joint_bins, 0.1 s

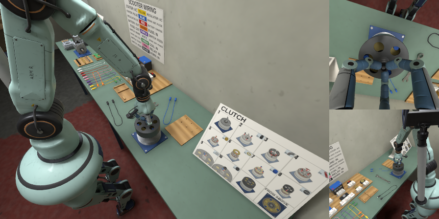R joints 16 12 132 4 30 -94, 325 -96 148, -1 0 -100, 26 97 0, 12, tips 0 -15 132, 12 6 131, -12 8 131. Torso joints 289. Base. Camera 108 -535 736, 41 55 -73, 79 -61 -2

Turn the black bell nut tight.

127 127 128 127 129 172 0 128 128 128 128 128 128 128 128 128 128 128 128 128
